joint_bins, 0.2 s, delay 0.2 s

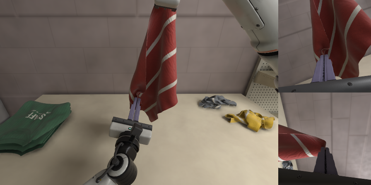R joints 105 9 -52 85 21 -100 -30, 628 -82 1422, 97 -12 -19, 16 -19 97, 2. L joints 34 12 -54 103 -51 -53 58, 627 9 1076, 97 -13 18, -9 -97 -21, 2. Torso joints 356. Base. Head 0 27. Camera 161 0 1355, 89 0 -45, 0 -100 0

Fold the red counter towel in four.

121 140 138 141 141 132 121 7 142 154 131 150 172 123 96 8 128 128 128 128 128 128
